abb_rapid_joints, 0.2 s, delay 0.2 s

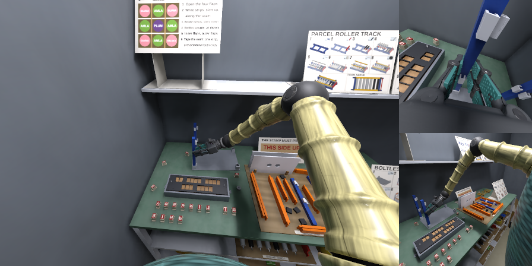R joints 112 7 21 86 60 -51 38, 800 95 171, -7 90 -43, 100 8 0, 20. Torso joints 790. Base. Camera 138 8 805, 81 8 -58, 10 -100 0
MoveAbsJ [111.7,7.2,21.1,85.6,60.4,-50.9,38.2], vmax, fine, tool0;
g_MoveTo 19.7;
Set_torso [790.3];
Set_base [0.0,0.0,0.0];

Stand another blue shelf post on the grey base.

MoveAbsJ [111.0,7.2,21.2,85.1,60.4,-50.9,37.8], vmax, fine, tool0;
g_MoveTo 7.7;
